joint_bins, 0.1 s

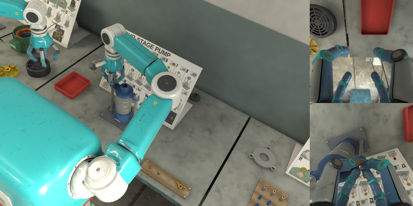R joints 107 25 -73 80 105 -93 52, 441 19 198, 0 0 -100, 90 44 0, 16, tips 0 -15 122, 10 0 120, 0 14 122, -11 0 121. L joints 110 89 -90 127 -67 85 13, 355 306 199, 0 0 -100, 71 -70 1, 59, tips 0 36 123, 37 0 124, 0 -37 123, -36 0 123. Torso joints 364. Base. Camera -221 -504 1004, 61 29 -74, 55 -82 13

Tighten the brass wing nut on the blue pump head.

127 128 129 128 127 127 119 1 128 128 128 128 128 128 128 128 128 128 128 128 128 128 128 128 128 128 128 120 128 128 128 128 128 128 128 128 128 128 128 128 128 128 128 128
